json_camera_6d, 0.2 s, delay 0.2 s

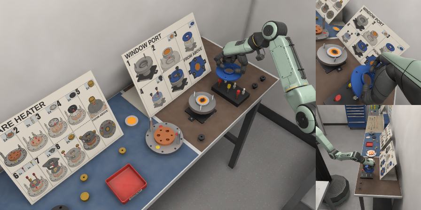R 310 -152 1298, 0 65 76, -88 -36 31, 28, tips 22 24 129, 22 88 131, 8 54 77, -13 51 67. Camera 1899, 0 -65 -76
{"arm": {"position": [0.310, -0.152, 1.298], "rotation": [-0.470, 0.669, -0.576, -0.883, -0.355, 0.307], "gripper": 0.028, "thumb": [0.022, 0.024, 0.129], "index": [0.022, 0.088, 0.131], "middle": [0.008, 0.054, 0.077], "ring": [-0.013, 0.051, 0.067]}}

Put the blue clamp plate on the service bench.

{"arm": {"position": [0.377, -0.204, 1.344], "rotation": [-0.553, 0.637, -0.536, -0.833, -0.420, 0.360], "gripper": 0.012, "thumb": [0.023, 0.038, 0.125], "index": [0.025, 0.074, 0.126], "middle": [0.008, 0.054, 0.076], "ring": [-0.013, 0.051, 0.067]}}
